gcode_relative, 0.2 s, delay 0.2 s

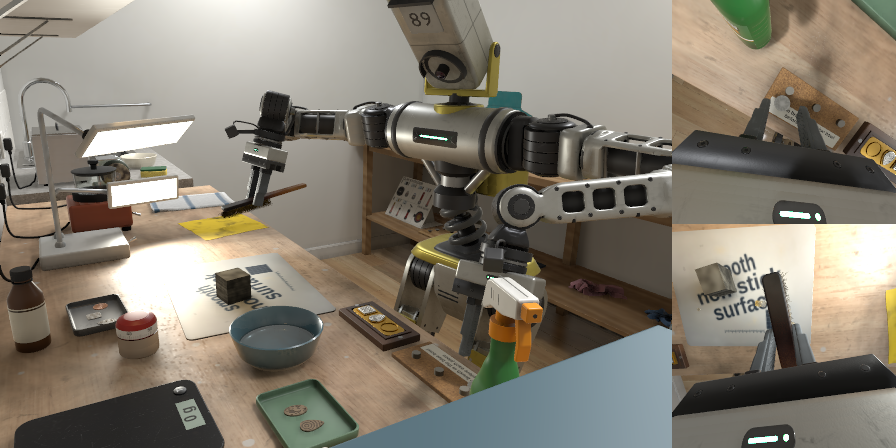R 374 -283 1039, 29 -1 -96, -3 -100 1, 24. L 377 343 941, 33 6 -94, 17 -98 0, 38. Base. Camera 944 734 1324, -59 -75 -29, -79 62 0

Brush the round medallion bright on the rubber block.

T1 G91 G1 X0.0 Y0.0 Z0.0 A0.0 B0.0 C0.0 S0.0
T2 G91 G1 X1.7 Y0.4 Z-10.8 A0.1 B-0.4 C-0.6 S38.0
